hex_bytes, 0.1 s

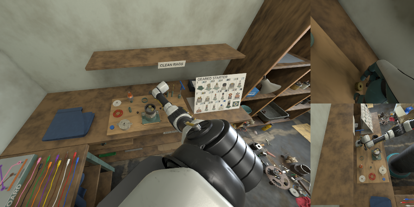R 70 685 697, 25 97 5, -21 0 98, 20, tips 15 22 124, 15 71 125, 6 43 74, -9 40 66, -21 39 60. Base. Head -44 49. Camera 724, 0 75 66, 100 0 0

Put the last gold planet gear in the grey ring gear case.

7FE807802800800800C9B800800800800800800800800800800800800800800800800800800800800
